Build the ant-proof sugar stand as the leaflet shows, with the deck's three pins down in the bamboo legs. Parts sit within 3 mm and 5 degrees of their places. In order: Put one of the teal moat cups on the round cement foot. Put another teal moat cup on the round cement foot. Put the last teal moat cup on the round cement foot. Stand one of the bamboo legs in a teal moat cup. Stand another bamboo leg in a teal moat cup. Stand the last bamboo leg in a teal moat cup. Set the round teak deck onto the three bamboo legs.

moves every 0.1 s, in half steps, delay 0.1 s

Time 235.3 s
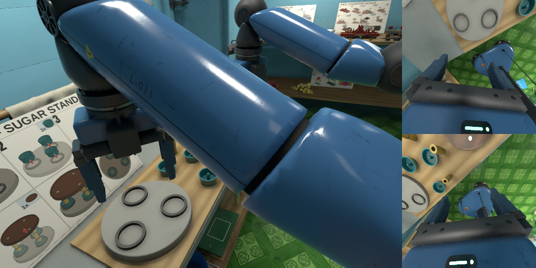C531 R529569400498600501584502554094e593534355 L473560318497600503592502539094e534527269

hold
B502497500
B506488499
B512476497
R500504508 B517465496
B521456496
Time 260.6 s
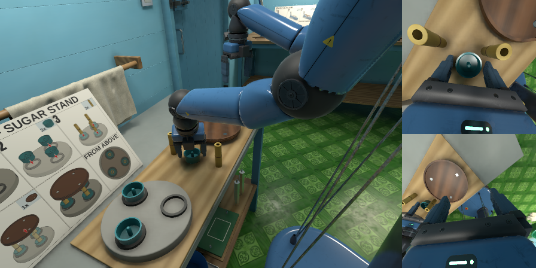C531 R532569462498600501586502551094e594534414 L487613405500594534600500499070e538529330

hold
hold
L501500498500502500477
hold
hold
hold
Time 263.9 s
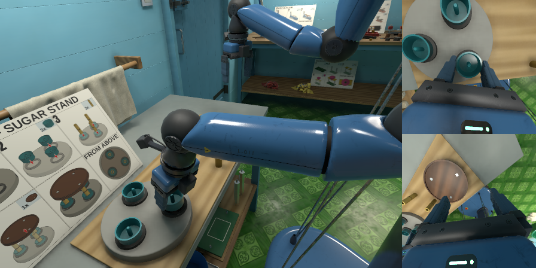C531 R532569461498600501586502551094e594534414 L476604350475594523568500574057e563536304

L500502500
L500506500
L500508500
L500510500
L500510500
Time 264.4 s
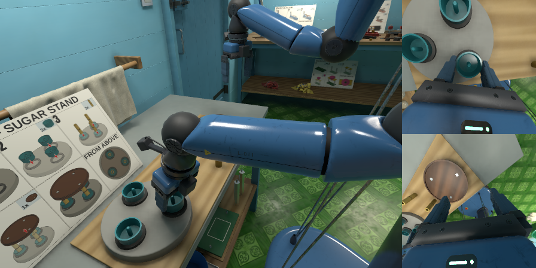C531 R532569462498600501586502551094e594534414 L476605350475594523568500574057e563536305

L500510500
L500506500
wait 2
L502502499500500500510
L502502499500500500509
hold
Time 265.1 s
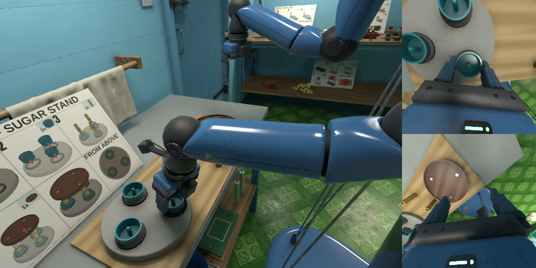C531 R532569462498600501586502551094e594534414 L476607350475594523568500574057e563536305

hold
hold
hold
L498496499
L499482502
L502466507500502500500
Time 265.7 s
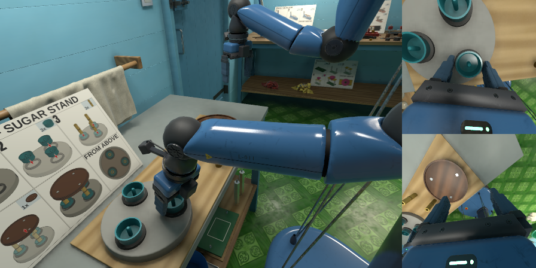C531 R532569462498600501586502551094e594534414 L476607350475594523568500574066e563536304

L517454523500508500500
L531450541500514500500
L546452561499522498500
L555456574499528498500
L560462581499528498500
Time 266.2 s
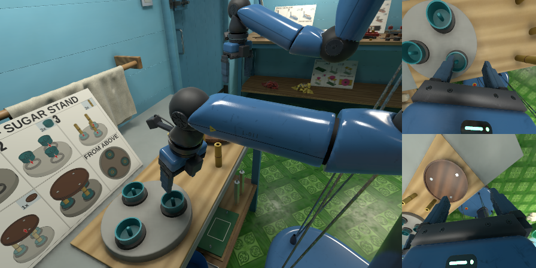C531 R532569461498600501586502551094e594534414 L483595359478594525575500566066e565536304

L561468584499528498500
L560476586499530498500
L560482586499530498500
L558488579499528498500
L552498571501524498500
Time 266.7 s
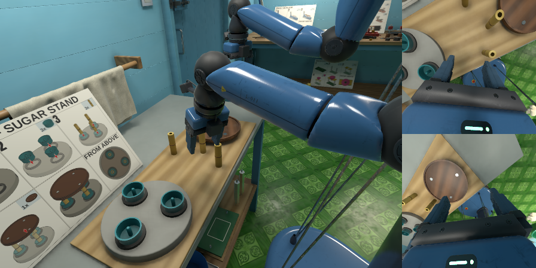C531 R532569461498600501586501551094e594534414 L499587382486595527590501543066e561536307

L538514551501516498500
L523524531501510498500
L511524515
L503516505
L500506500
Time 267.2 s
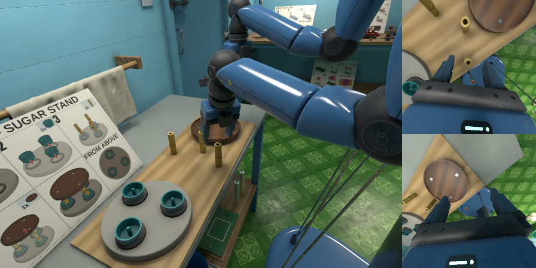C531 R532569462498600501586502551094e594534414 L508591394491595528595500530066e558536311

hold
hold
L500502500500500500472
L500508500
L500514500
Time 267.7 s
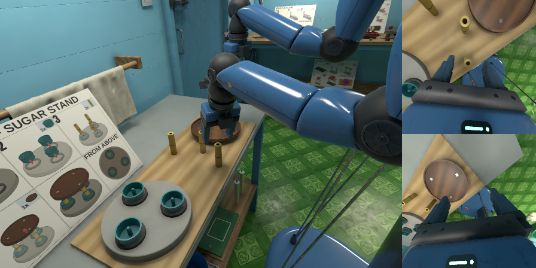C531 R532569462498600501586502551094e594534414 L508592394491595529595500530066e558536311

L500528500
L500540500
L500540500
L500534500
L500522500
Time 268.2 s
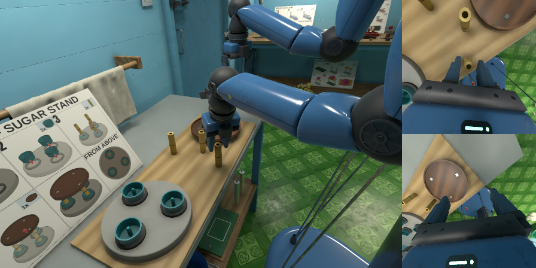C531 R532569462498600501586502551094e594534414 L508601394491595529595500530038e558536312

L501510498
L502504499
hold
L500500500
hold
